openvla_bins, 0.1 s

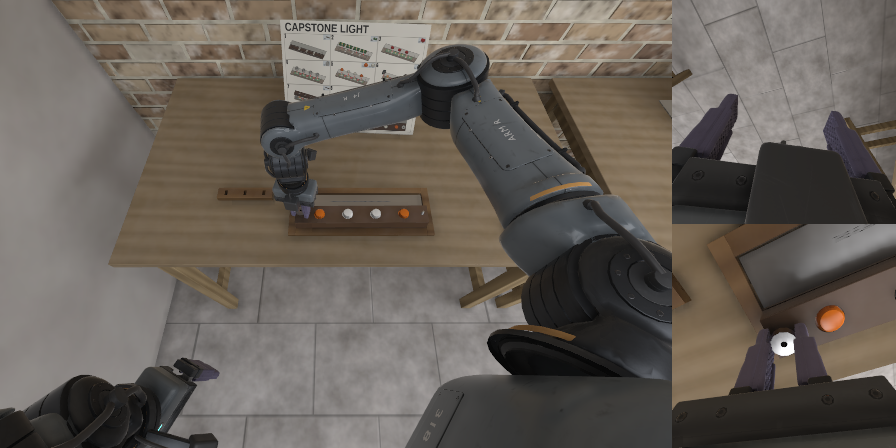R -94 -35 769, 1 45 90, 98 18 -10, 24. L -216 263 415, 0 45 89, 45 -80 40, 94. Base. Head -52 63. Camera 1566, 0 -45 -89

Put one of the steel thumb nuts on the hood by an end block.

128 128 128 128 145 163 0 128 128 128 128 128 128 255 128 128 128 128 128
